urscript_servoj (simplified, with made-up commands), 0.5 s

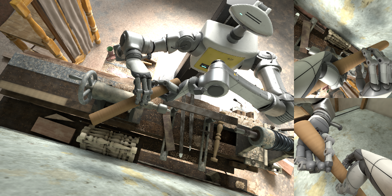R joints 27 67 27 130 71 -58 6, 564 -393 1209, 83 17 -53, 41 47 79, 55, tips 13 15 133, 24 84 135, 6 89 135, -11 86 131. L joints 113 20 -61 93 96 -51 165, 480 -364 1190, -27 -95 -13, -49 2 87, 0, tips 18 -48 130, 25 -58 133, 6 -56 132, -11 -58 131. Torso joints 548. Camera 729 -383 1717, -33 2 -95, -25 96 11
right: servoj([0.4797, 1.1746, 0.4769, 2.2669, 1.2417, -1.0210, 0.1057])
right: rq_move(120)
right: set_thumb([0.013, 0.015, 0.133])
right: set_index([0.024, 0.084, 0.135])
right: set_middle([0.006, 0.089, 0.135])
right: set_ring([-0.011, 0.086, 0.131])
left: servoj([1.9672, 0.3472, -1.0584, 1.6192, 1.6734, -0.8923, 2.8737])
left: rq_move(255)
left: set_thumb([0.018, -0.048, 0.130])
left: set_index([0.025, -0.058, 0.133])
left: set_middle([0.006, -0.056, 0.132])
left: set_ring([-0.011, -0.058, 0.131])
set_torso([0.548])

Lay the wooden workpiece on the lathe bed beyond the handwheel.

right: servoj([0.4791, 1.1747, 0.4785, 2.2682, 1.2415, -1.0215, 0.1060])
right: rq_move(160)
right: set_thumb([0.014, 0.023, 0.134])
right: set_index([0.024, 0.076, 0.135])
right: set_middle([0.006, 0.079, 0.135])
right: set_ring([-0.011, 0.076, 0.131])
left: servoj([1.9676, 0.3491, -1.0606, 1.6240, 1.6647, -0.8879, 2.8762])
left: set_thumb([0.009, -0.061, 0.124])
left: set_index([0.022, -0.045, 0.127])
left: set_middle([0.006, -0.055, 0.132])
